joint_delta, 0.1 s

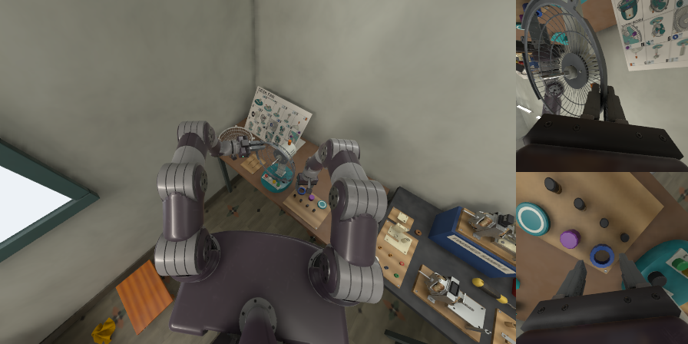R joints 0 57 33 67 1 22 -9, 493 -186 50, 1 1 -100, -14 99 0, 60. L joints 9 59 23 72 -82 -73 8, 593 59 256, 39 -90 -21, 89 32 32, 13. Torso joints 798. Base. Camera 14 9 901, 54 7 -84, 12 -99 0

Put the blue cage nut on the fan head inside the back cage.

R500508502497500494499500 L500501500499503498501487
